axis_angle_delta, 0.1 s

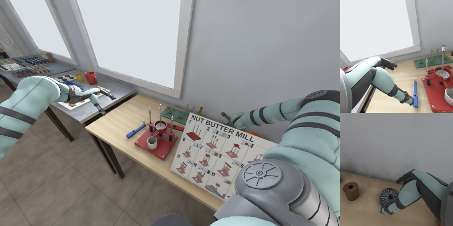R 356 -685 881, 42 7 -90, 14 -99 -1, 50, tips 13 -3 105, 13 81 106, 5 37 62. L 603 -67 1108, -17 -48 -86, -79 59 -17, 81, tips 13 9 103, 20 -87 105, 5 -88 106. Base. Head -34 34. Camera 117 -52 1411, 63 -46 -63, -55 -83 5

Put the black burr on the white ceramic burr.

right position: 0.0 -0.1 -0.3; rotation: -0.94 0.02 -0.33 0.3; gripper: 4.9; thumb: 0.0 0.0 0.0; index: 0.1 0.0 0.0; middle: 0.0 0.0 0.0
left position: 0.0 0.1 0.0; thumb: 0.0 0.1 0.0; index: 0.0 -0.2 0.0; middle: 0.0 -0.1 0.0
base: 0.0 0.0 0.0
